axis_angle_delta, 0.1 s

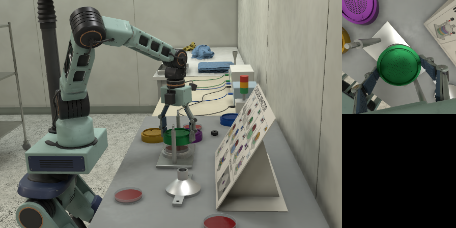R 394 45 943, 1 0 -100, 88 -47 1, 107. Base. Camera 532 -1381 1442, -11 95 -28, 99 10 -4

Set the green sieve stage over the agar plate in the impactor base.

position: -0.6 0.1 -1.5; rotation: 0.22 0.95 0.25 0.2; gripper: 9.8
base: 0.0 0.0 0.0
